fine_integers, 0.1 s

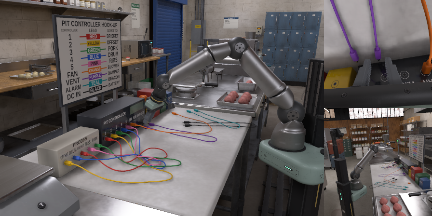R 606 -354 44, 25 -34 -91, 81 59 0, 27. Camera 1083 930 478, -38 -89 -26, -92 39 1
60641,-35431,4382,12411,24423,-2774,2676

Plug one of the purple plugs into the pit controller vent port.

60785,-35599,2381,12301,24472,-2749,2676
